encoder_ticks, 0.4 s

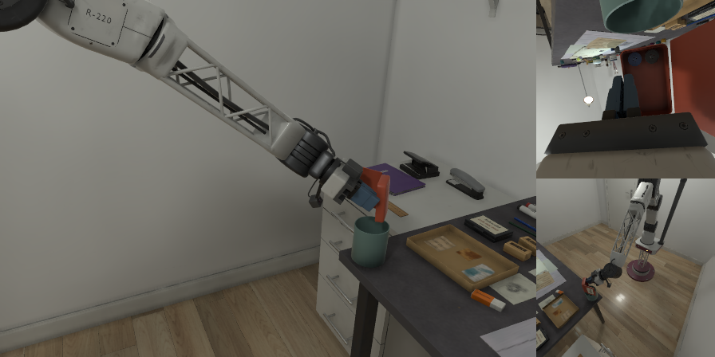R joints -13 28 26 75 -82 49 118, 1081 94 932, 59 -63 -50, 73 68 0, 2. Camera 558 -539 1376, 36 82 -44, 92 -40 0
1904,2362,2347,2904,1116,2608,3392,2

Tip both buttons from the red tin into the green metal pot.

1887,2345,2416,2903,878,2711,3568,0
